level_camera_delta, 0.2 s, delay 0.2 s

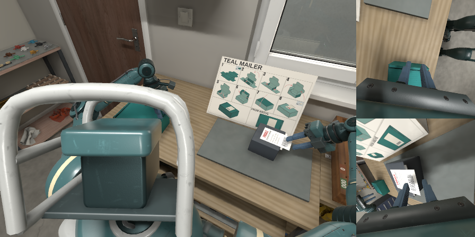R 443 603 488, -54 77 35, 64 64 -43, 34. L -81 556 622, 21 97 -14, -52 -1 -86, 25. Base. Camera 701, -1 69 73, 100 2 0

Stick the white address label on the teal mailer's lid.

R484493511 L500500500 B500500500
